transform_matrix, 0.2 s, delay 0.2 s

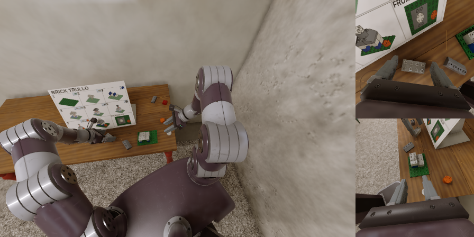R 358 -177 140, 29 66 -69, 92 -40 0, 40. L 549 149 40, 25 -47 -85, -89 -46 0, 84. Base. Camera 2 -36 794, 48 -28 -83, -51 -86 0
right matrix: 0.275 0.917 0.288 0.358 0.638 -0.398 0.659 -0.177 0.719 0.002 -0.695 0.140; gripper: 0.040
left matrix: 0.394 -0.886 0.246 0.549 -0.750 -0.464 -0.471 0.149 0.532 0.001 -0.847 0.040; gripper: 0.084
base: 0.000 0.000 0.000

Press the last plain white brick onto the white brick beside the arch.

right matrix: 0.275 0.918 0.288 0.358 0.638 -0.398 0.659 -0.176 0.719 0.003 -0.695 0.140
left matrix: 0.390 -0.886 0.251 0.549 -0.748 -0.463 -0.475 0.149 0.537 -0.002 -0.843 0.026
